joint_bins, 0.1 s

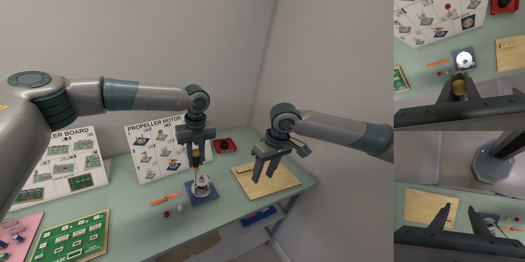R joints 79 66 -75 128 89 -97 52, 467 -343 188, 0 0 -100, -17 99 0, 56. L joints 104 3 -101 90 -75 80 88, 552 -101 229, -1 0 -100, 7 -100 0, 29. Torso joints 774. Base. Camera 142 -21 667, 80 -17 -57, -20 -98 0

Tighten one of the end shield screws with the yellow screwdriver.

128 128 128 128 128 128 128 111 126 128 131 129 124 130 85 37 128 128 128 128
